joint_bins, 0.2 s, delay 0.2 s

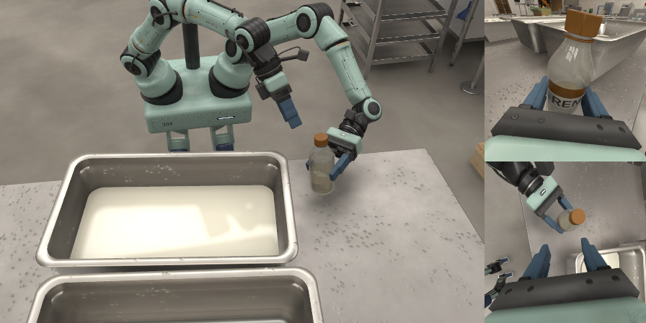R joints -56 44 -22 56 -1 56 124, 466 202 209, 41 38 -83, 90 -4 43, 60. L joints 23 32 -6 83 76 66 43, 533 274 85, 63 -74 -25, -78 -61 -16, 61. Torso joints 308. Camera 1297 -69 912, -70 12 -70, 17 98 0

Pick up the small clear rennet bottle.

128 128 128 128 128 128 128 163 126 123 129 139 136 121 96 131 128
